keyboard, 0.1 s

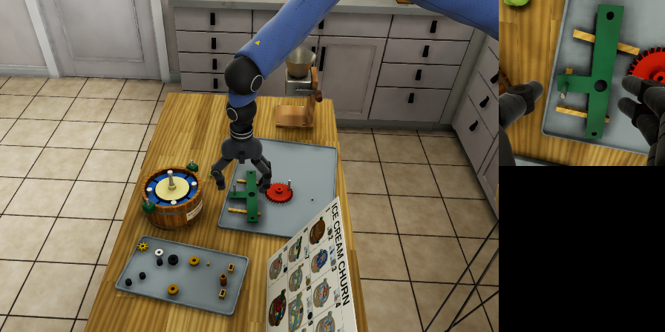R -10 885 897, 1 100 -1, 100 -1 2, 95, tips 0 -59 177, 15 58 178, -15 58 178. Base. Camera 947, 1 67 74, 100 -1 0

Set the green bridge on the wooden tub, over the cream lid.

> d1 f8
